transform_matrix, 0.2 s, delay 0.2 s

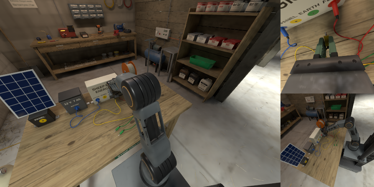R 572 -15 86, 42 -7 -90, -17 -99 0, 13. Base. Camera 10 121 601, 63 -41 -66, -55 -84 0
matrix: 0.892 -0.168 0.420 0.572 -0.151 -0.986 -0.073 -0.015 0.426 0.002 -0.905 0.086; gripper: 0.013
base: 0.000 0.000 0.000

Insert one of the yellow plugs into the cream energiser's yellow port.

matrix: 0.906 -0.001 0.422 0.591 -0.004 -1.000 0.006 0.009 0.422 -0.007 -0.906 0.087; gripper: 0.000
